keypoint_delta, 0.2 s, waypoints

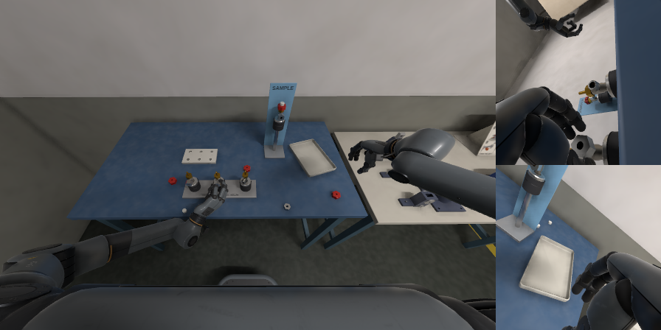R 400 473 376, -1 100 0, 0 0 100, 43, tips 16 17 123, 26 77 124, 6 76 124, -13 40 67. L -131 606 365, 0 -1 100, -84 54 0, 35, tips 17 -21 123, 26 -73 125, 6 -73 125, -13 -41 67. Base. Head 0 52. Camera 696, 0 79 62, 100 0 0

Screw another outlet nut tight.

R500499500499501496497501505t500499500i500500500r500500499 L500501499502497500496503500t500499500i500502500m500503500r500500499 B500500499 E498500
